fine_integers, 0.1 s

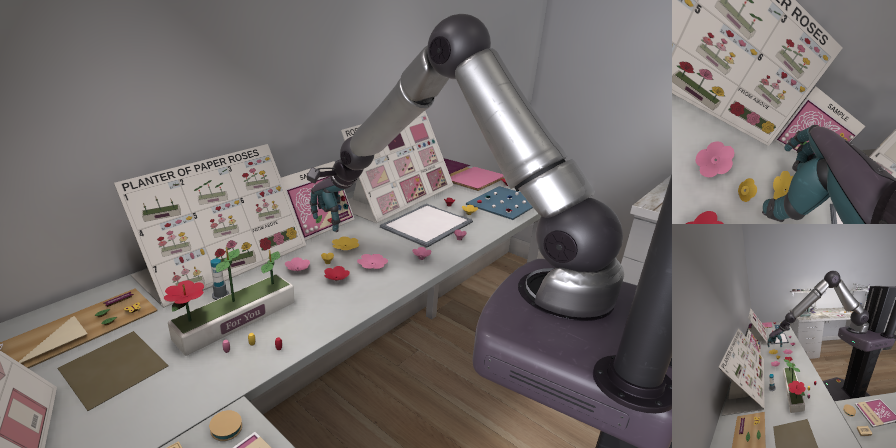R 664 -134 113, 1 0 -100, 96 -28 1, 51, tips 15 2 124, 15 93 125, 7 43 74, -10 40 66, -21 39 60. Base. Camera -45 720 645, 56 -71 -44, -79 -61 -2
66389,-13382,11302,25127,18760,73,5097,1481,182,12439,1453,9250,12537,661,4309,7416,-970,4016,6623,-2140,3887,5958,0,0,0

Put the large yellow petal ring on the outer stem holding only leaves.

66284,-19257,7423,25274,18564,67,5097,1481,153,12437,1456,9269,12536,662,4310,7427,-971,4016,6632,-2119,3889,5965,0,0,0
